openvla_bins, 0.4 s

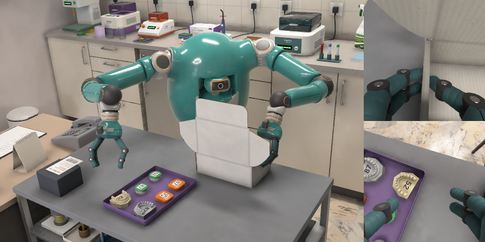R -252 145 1472, -4 100 1, -97 -4 23, 72, tips 0 -45 145, 12 44 147, -12 44 147. L 278 143 1521, -33 92 -19, -83 -19 53, 4, tips 0 12 145, 12 -9 146, -12 -9 146. Base. Camera 853, -7 -91 -41

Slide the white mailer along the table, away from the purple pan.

128 128 128 128 128 128 147 128 128 128 128 128 128 128 128 128 149 132 115 128 128 128 0 128 128 128 128 128 128 128 128 128 128 128 128
